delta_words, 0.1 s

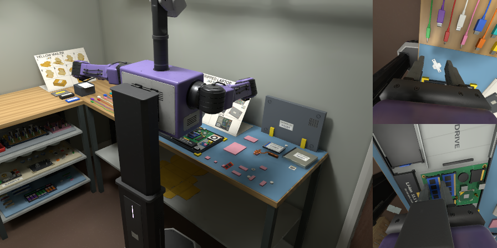R 21 805 1485, -1 100 0, 69 1 72, 29. L -250 758 1642, -1 100 0, 70 1 72, 52. Base. Camera 840, 0 45 89, 100 -1 0

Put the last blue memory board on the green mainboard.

R right 0 tipaway 0 open 15 L right 0 B500500500
